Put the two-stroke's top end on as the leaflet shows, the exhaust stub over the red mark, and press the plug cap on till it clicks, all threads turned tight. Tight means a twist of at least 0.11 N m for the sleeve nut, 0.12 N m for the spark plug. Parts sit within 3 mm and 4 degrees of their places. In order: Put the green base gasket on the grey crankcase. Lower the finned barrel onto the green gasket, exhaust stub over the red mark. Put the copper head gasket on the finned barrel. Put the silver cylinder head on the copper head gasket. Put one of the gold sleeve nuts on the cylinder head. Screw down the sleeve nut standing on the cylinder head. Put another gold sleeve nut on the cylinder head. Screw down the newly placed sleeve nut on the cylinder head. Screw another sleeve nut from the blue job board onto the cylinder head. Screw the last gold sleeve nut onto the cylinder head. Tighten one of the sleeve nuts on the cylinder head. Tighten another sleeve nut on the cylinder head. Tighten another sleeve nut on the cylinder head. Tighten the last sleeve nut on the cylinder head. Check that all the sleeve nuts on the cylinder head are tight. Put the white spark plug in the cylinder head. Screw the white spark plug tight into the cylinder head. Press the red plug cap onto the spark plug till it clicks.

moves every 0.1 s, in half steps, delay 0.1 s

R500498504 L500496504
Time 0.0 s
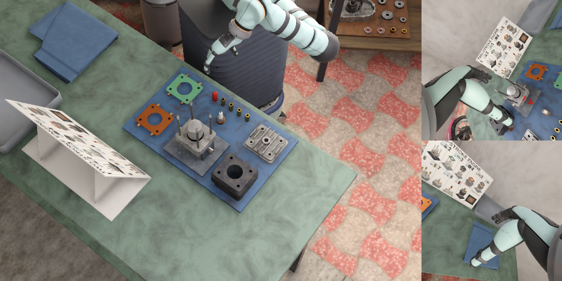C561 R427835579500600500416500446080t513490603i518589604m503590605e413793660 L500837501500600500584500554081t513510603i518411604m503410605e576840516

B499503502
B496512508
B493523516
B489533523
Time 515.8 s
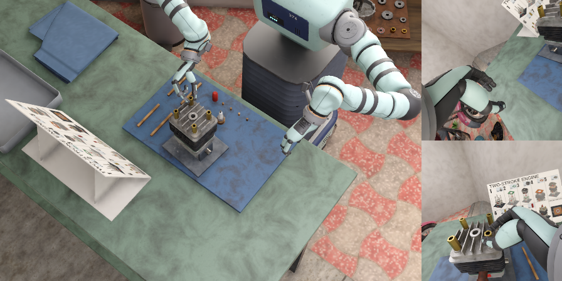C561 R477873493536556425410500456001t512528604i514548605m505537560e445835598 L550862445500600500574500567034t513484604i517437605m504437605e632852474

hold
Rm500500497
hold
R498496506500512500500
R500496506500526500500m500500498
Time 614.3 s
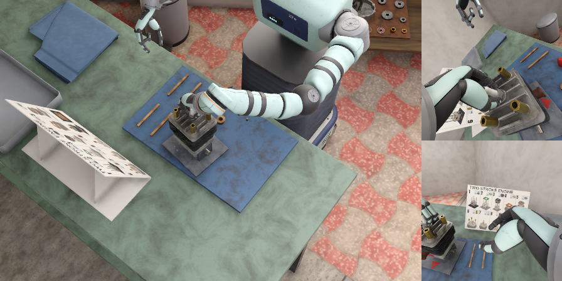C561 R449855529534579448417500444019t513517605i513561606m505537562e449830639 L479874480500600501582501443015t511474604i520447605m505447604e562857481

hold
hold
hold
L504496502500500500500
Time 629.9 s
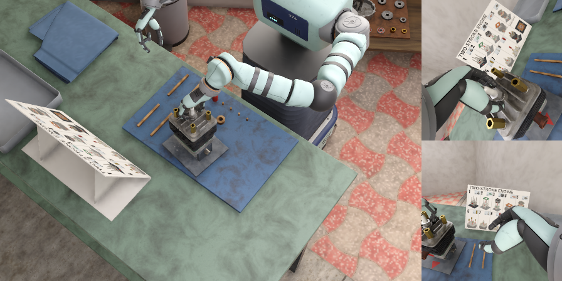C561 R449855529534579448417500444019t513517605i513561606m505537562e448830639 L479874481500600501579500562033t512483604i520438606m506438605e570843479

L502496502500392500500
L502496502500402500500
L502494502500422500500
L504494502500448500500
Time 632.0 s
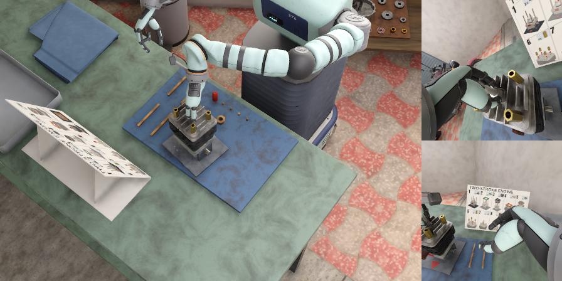C561 R449855529534579448417500444019t513517605i513561606m505537562e448830639 L479874481500600500508500600015t512472603i520444605m505445604e556831494

L504496500500548500500t502489497
L504496500500576502500
L502496502500596502500t502488496i499509497m500506498
L502496502500604500500
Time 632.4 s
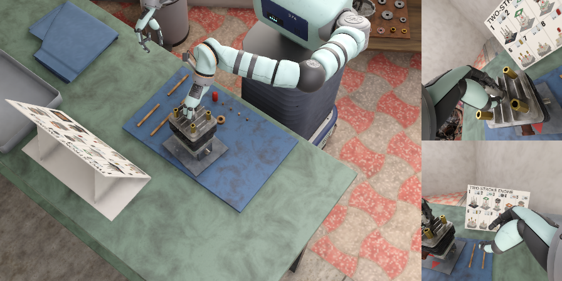C561 R449855529534579448417500444019t513517605i513561606m505537562e448830639 L479874481500600500550500586015t512473603i520445605m505446604e563835486

L502496502500606500500
L502496504500606500500
L502496504500606500500
L502496504500608500500
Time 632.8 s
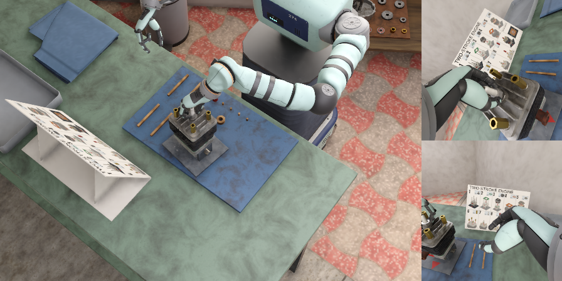C561 R449855529534579449417500444019t513517605i513561606m505537562e448830639 L479874480500600500597500523014t512473603i520446605m505446605e572848477

L502496506500606500500
L502496506500588500500
L502496506500568500500
L504496508500540500500
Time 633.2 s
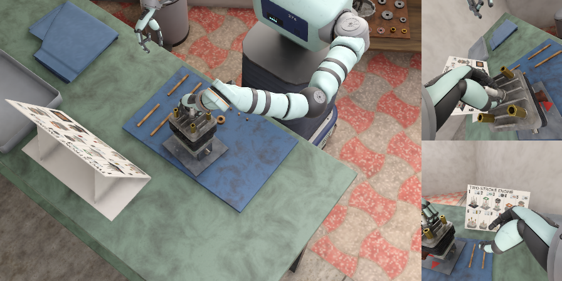C561 R449855529534579449417500444019t513517605i513561606m505537562e448830639 L479874480500600501589500454014t512473604i520446605m505447604e566856479

L504496508
hold
Lt504485495i499507498
L504496504500500500500
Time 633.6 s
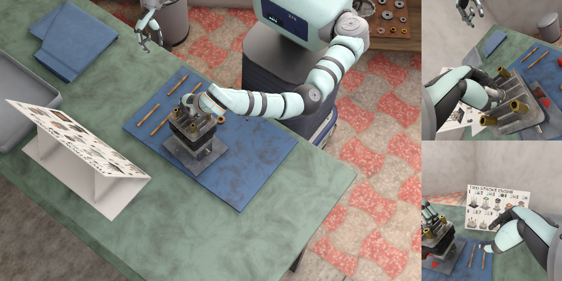C561 R449855529534579449417500444019t513517605i513561606m505537562e449830639 L479874480500600501583501444014t512474604i520447605m505447604e563856481

hold
L504496504
hold
L504496502500500500500
hold
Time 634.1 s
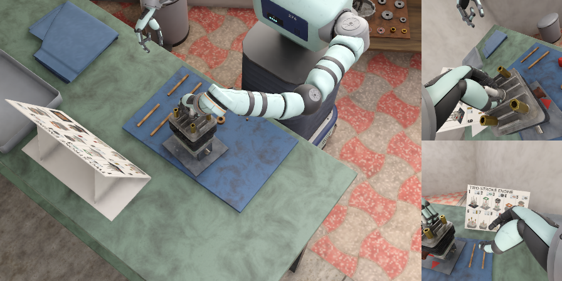C561 R449855529534579448417500444019t513517605i513561606m505537562e449830639 L479874480499600502583502444014t512473603i520446605m505447604e563856481

hold
hold
hold
L504496502
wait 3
Lt502492498i499505499m500503499
Lt500499500i500501500m500501500
Lt500501500i500499500m500499500
Lt500501500i500499500m500498500
Lt500502500i500498500m500498500
Lt500502500i500497500m500497500
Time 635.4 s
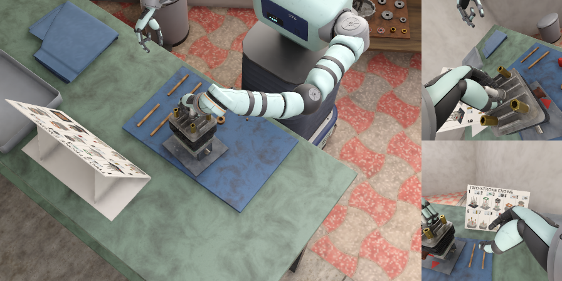C561 R449855529534579448417500444019t513517605i513561606m505537562e448830639 L479874480499600502583502444018t512475604i521444605m505445605e563856481

Lt501507500i500495500m500494500
L504498500i500495500
hold
Li499498500m500498500
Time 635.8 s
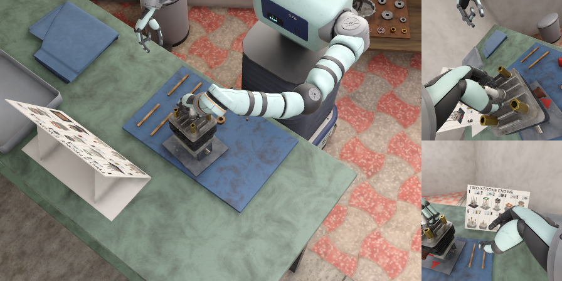C561 R449855529534579448417500444019t513517605i513561606m505537562e448830639 L479874480499600502583502444029t513481604i521439605m505439605e563856481

L504496502498492500500
L504496506498468498500t500501501
L504496508498440498500
L504496504500416500500
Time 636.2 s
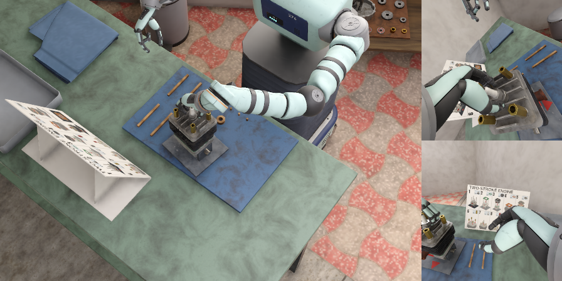C561 R449855529534579448417500444019t513517605i513561606m505537562e448830639 L479874481500600500591500459032t513483604i520438605m505438605e565856479

L504496502500400500500
L504496502500394500500
L502496504502394502500
L502496504502394502500
